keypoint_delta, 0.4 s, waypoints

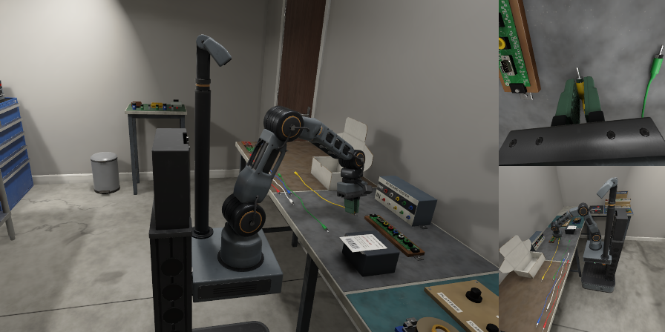R 413 537 1051, 10 97 -21, -92 1 -40, 10. Base. Camera 598, 2 35 94, 100 -6 0

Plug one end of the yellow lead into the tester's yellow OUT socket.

R546481487509500519540500511 B500500500
